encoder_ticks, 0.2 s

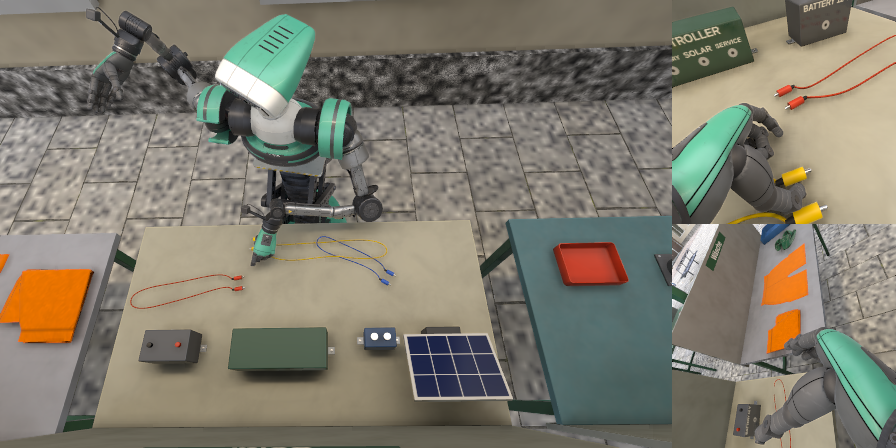R joints 96 133 -15 129 112 -92 128, 216 -408 535, 90 24 -35, 11 -92 -36, 96, tips 15 -12 123, 21 106 124, 4 106 125, -13 107 122, -28 104 102. L joints 36 30 -64 124 7 -77 91, 407 -50 18, 7 -46 -88, -99 -14 0, 44, tips 15 -6 120, 15 -87 121, 6 -44 75, -10 -40 66, -21 -39 60. Torso joints 266. Base. Camera 803 379 1211, -43 -11 -90, -19 98 -3
3135,3560,1881,3513,3327,999,3501,96,15,-12,123,21,106,124,4,106,125,-13,107,122,-28,104,102,2457,2386,1321,3461,2133,1175,3082,44,15,-6,120,15,-87,121,6,-44,75,-10,-40,66,-21,-39,60,266,0,0,2048

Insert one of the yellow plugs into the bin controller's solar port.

3135,3560,1881,3513,3327,999,3501,96,15,-12,123,21,106,124,4,106,125,-13,107,122,-28,104,102,2452,2386,1319,3455,2127,1182,3083,45,15,-6,120,15,-87,121,6,-44,75,-10,-40,67,-21,-39,60,266,0,0,2048
